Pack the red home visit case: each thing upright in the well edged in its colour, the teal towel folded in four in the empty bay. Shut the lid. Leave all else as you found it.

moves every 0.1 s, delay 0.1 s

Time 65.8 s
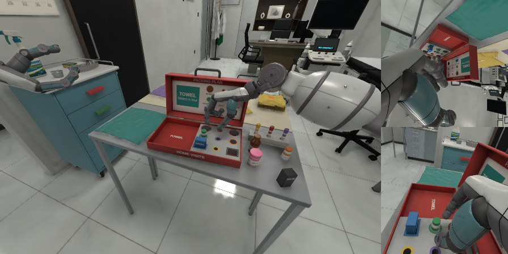C535 R522583374467591475416484553018t521531653i523585655m509554590e644555298 L405525367565473571441423524052t521478653i530406655m506406654e337550228 E494536

hold
hold
Rt500499500i500502501
Rt500490502i500513503m499502514
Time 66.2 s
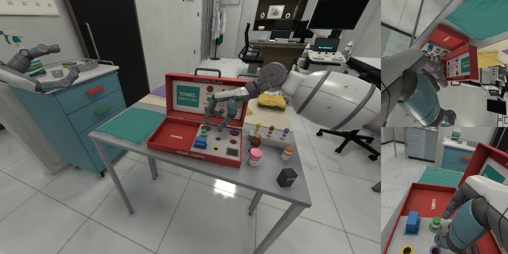C535 R523583374468591475416485552018t521531653i523585655m509554593e644556298 L405525367565473571441423524052t521478653i530406655m506406654e337550228 E494536

Rt500474502i500528502m498512538
Rt500462499i503533499m496547556
Rt501467497i503528497m497572546
Rt500477496i507519496m499564523
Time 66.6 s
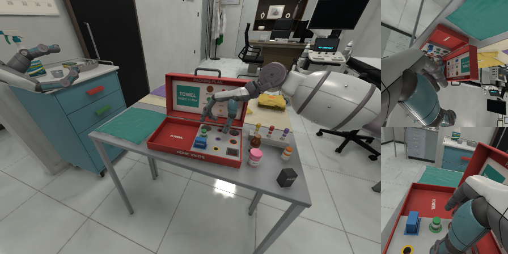C535 R523583374468591475416485552074t521502655i524615656m506578643e644556298 L405525367565473571441423524052t521478653i530406655m506406654e337550228 E494536

Rm500532504
Rm501512499
Rm500504500
Rt500503501i500503499m500499500
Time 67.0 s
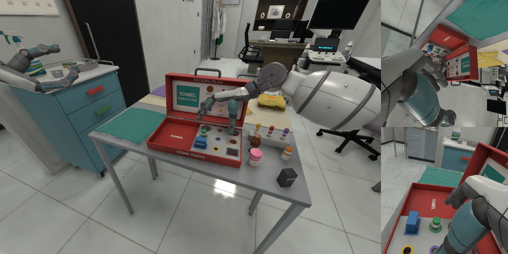C535 R523583374468591475416485552119t521486652i530624655m506628654e644556298 L405525367565473571441423524052t521478653i530406655m506406654e337550228 E494536

R508498497501499498500t500509501i500500499m500493500
R519496492504497496500t500513501i500497499m500490500
R532492486507495493500t500513501i500494499m500489500
R542490481509493490500t500512500i500494498m500489500
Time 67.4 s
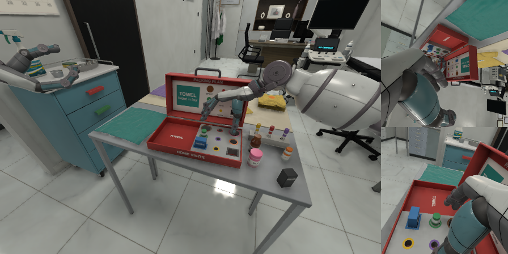C535 R528582372471593477414486549104t521496653i529621656m506621654e646555297 L405525367565473571441423524052t521478653i530406655m506406654e337550228 E494536

R549489479510491488500t500511500i500493499m500489500e524482472
R552489479511491488500t500511500i500492500m500489500
R551489478511491488500t500511500i500490500m500489500
R550490478510491488500t500512500i500489500m500489500
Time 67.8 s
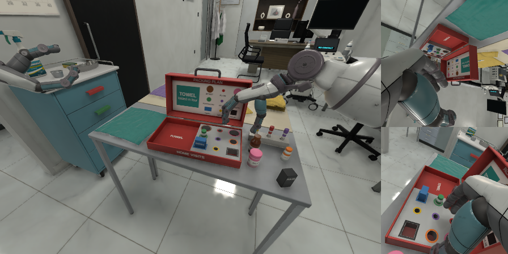C535 R548578365488599490408492538079t521510653i529611655m506607654e656549286 L405525367565473571441423524052t521478653i530406655m506406654e337550228 E494536

R541498482508493490500t500510500i500489500m500489500
R527510489505495493500t500509500i500489500m500490500
R513515495t500501500i500490500m500495500
Rt500501500i501495500m500497500
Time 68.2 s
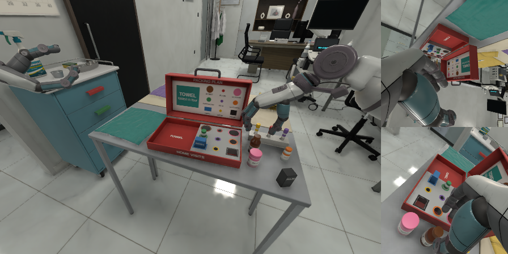C535 R563579360499600500404499529054t521522653i529597654m506594654e663545274 L405525367565473571441423524052t521478653i530406655m506406654e337550228 E494536

Rt500497500i501500500m500501500
Rt500503500i500499500m500498500
Rt500501500i500498500m500499500
R500502500t500505500i500495500m500497500
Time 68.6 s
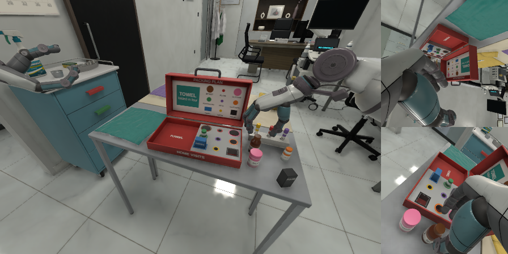C535 R563580359500600500404500529052t521521653i530594654m506593654e664546273 L405525367565473571441423524052t521478653i530406655m506406654e337550228 E494536

R500510500t500505500i500495500m500495500
R500519500i500495500
R500524500t500504500i500495500m500495500e502502496
R499524500t500504500i500495500m500495500
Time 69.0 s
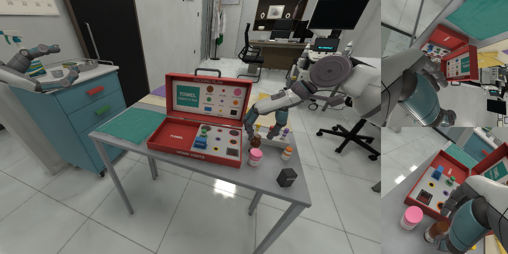C535 R563585359500600500404500529042t521526653i530588654m506588654e664547273 L405525367565473571441423524052t521478653i530406655m506406654e337550228 E494536

R499522499t500504500i500495500
R499520499t500504500i500495500m500495500
R500512500t500504500i500495500m500499500
Rt500505500i500495500m500501500
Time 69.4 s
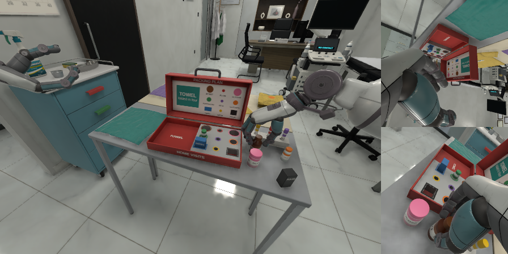C535 R563594359500600500404500529032t521530653i530582655m506583654e664548272 L405525367565473571441423524052t521478653i530406655m506406654e337550228 E494536

Rt500501500i500499500m500499500
Rt500506499i500497499m500498500
Rt501510498i500495498m500496499
R500498500t501508498m500497499
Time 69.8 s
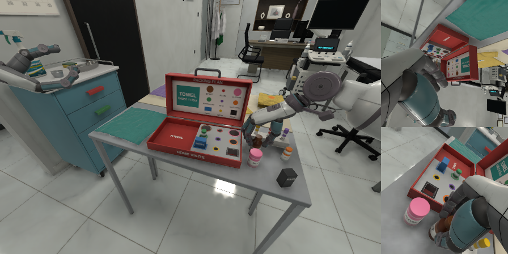C535 R563594359500600500404500529030t521531654i530581655m506583655e664548272 L405525367565473571441423524052t521478653i530406655m506406654e337550228 E494536

R500486502500501500500t501509498i500494499m500496499
R499473508500502500500t501509498
R494464519500504500500t501510498i499493499m500496499
R485465529500506500500i499493498e484494530
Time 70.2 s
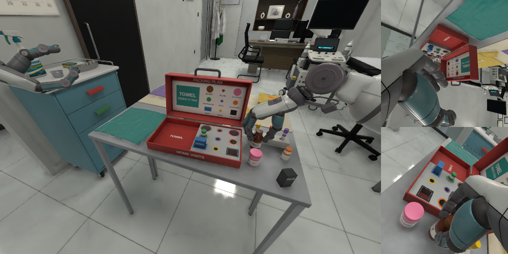C535 R563587361500600500405500530029t521532653i530581655m506582655e664548273 L405525367565473571441423524052t521478653i530406655m506406654e337550228 E494536

R469473532500506500500t501512498i499492498m500495499
R456484529500504499500
R448493525500503499500t501512497
R446495524501502500500e467502542
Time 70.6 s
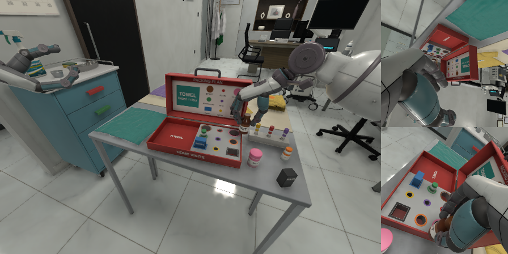C535 R552578372500600499407500537028t521532653i530580655m505582655e655547287 L405525367564473572441423524052t521478653i530406655m506406654e337550228 E494536

R446496523501502500500e466499540
R446497523501502500500e465498538
R448501522501502500500e464502535
R453506520501502501500e466503530
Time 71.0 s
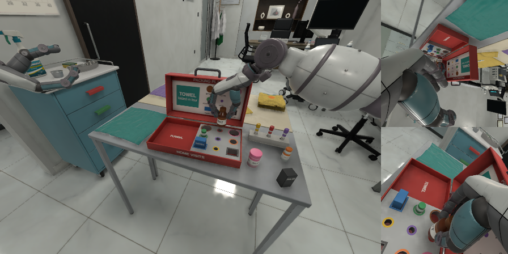C535 R528576382501600499408501540028t521532653i530580655m505582655e640547304 L405525367564473571441423524052t521478653i530406655m506406654e337550228 E494536

R469515513
R486521506
R498517501
hold
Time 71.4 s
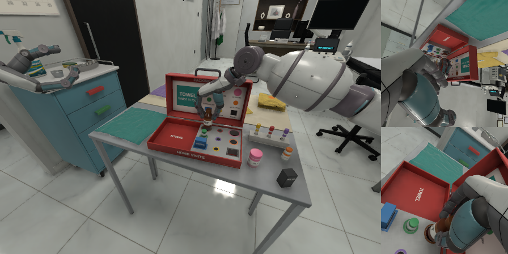C535 R517582386500600499409500541028t521532653i530580655m505582655e631549312 L405525367564473571441423524052t521478653i530406655m506406654e337550228 E494536

hold
hold
R499500500
R499501500501500500500
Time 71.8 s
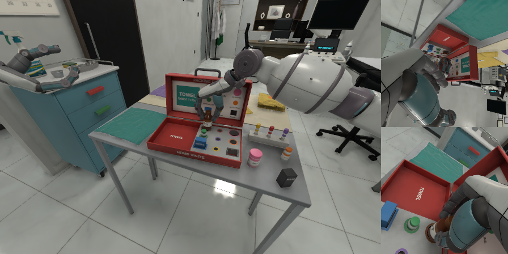C535 R517583386500600500409500541028t521532653i530580655m505582655e631550311 L405525367564473571441423524052t521478653i530406655m506406654e337550228 E494536

R498503500502500501500
R498505500502500501500
R499508500502500501500
R500511500
